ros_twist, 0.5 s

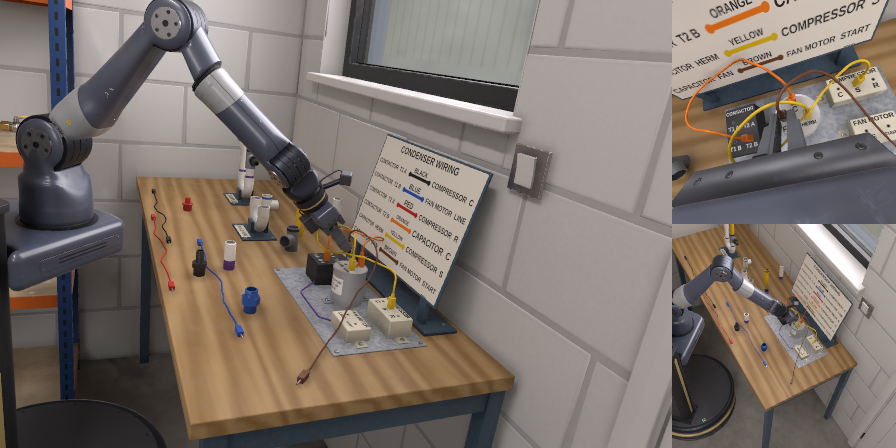R 267 -593 129, 45 -47 -76, -72 -69 0, 11. Base. Camera -786 -927 517, 90 31 -30, 36 -93 12

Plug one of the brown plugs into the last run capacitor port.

twist: {linear: {x: -0.001, y: 0.000, z: -0.029}, angular: {x: 0.00, y: 0.00, z: 0.00}}
gripper: {position: 0.000}
cmd_vel: {linear: {x: 0.000, y: 0.000}, angular: {z: 0.000}}
